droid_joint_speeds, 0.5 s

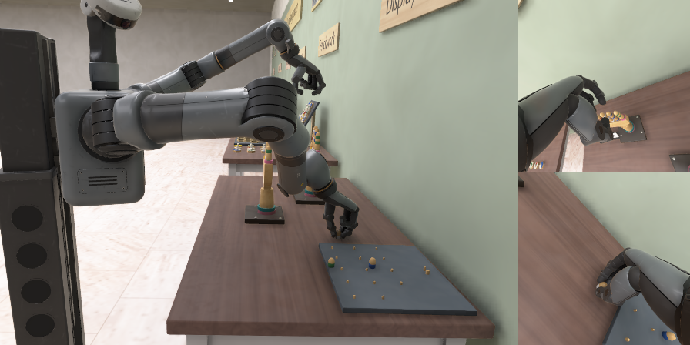R joints 91 55 -111 104 47 -48 95, 639 -106 760, -1 1 -100, 100 -2 -1, 6, tips 17 36 123, 25 59 125, 6 58 124, -13 40 64. L joints 98 65 -61 70 -98 85 -151, 658 196 1123, 0 0 -100, -100 -3 0, 14, tips 17 -25 107, 26 -68 110, 6 -44 75, -13 -40 67. Torso joints 510. Base. Camera 130 -974 1156, 29 93 -23, 96 -29 3

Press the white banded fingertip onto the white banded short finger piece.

[0.15, 0.07, 0.06, 0.11, 0.20, -0.13, -0.06, 1.00, 0.000, 0.000, 0.000, 0.000, -0.002, 0.000, 0.000, 0.000, 0.000, 0.000, 0.000, -0.009, 0.00, 0.00, 0.00, 0.00, 0.00, 0.00, 0.00, 0.85, 0.000, 0.000, 0.000, 0.000, 0.000, 0.000, 0.000, 0.000, 0.000, 0.000, 0.000, 0.000, -0.001, 0.000, 0.000, 0.000]
